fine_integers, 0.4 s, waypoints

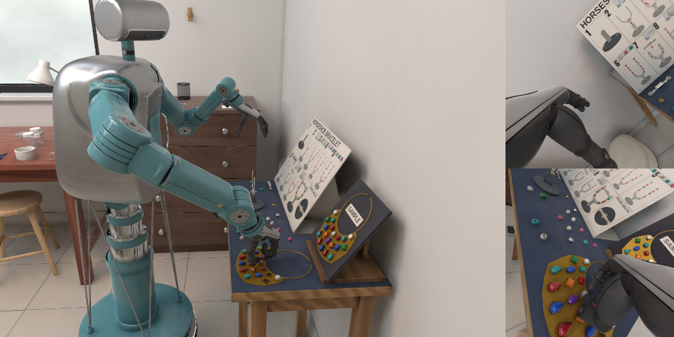R 457 -417 9, -5 -4 -100, 82 57 -6, 3, tips 18 33 106, 19 58 108, 7 45 63. L 479 279 158, 0 0 -100, -100 0 0, 96, tips 15 12 123, 21 -106 124, 4 -106 125. Base. Camera 360 -1212 581, 8 93 -36, 100 -8 2
45667,-41750,899,-14471,-27535,896,284,1757,3343,10598,1882,5787,10771,664,4465,6302,47939,27874,15803,-22202,22208,-22,9600,1515,1195,12310,2121,-10563,12425,411,-10616,12531,0,0,0

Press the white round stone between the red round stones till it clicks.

45666,-41727,1146,-14453,-27538,894,403,1758,3363,10605,1782,6087,10771,665,4439,7078,47935,27876,15814,-22200,22207,-25,9600,1514,1195,12310,2121,-10563,12425,411,-10616,12530,-1,-1,0
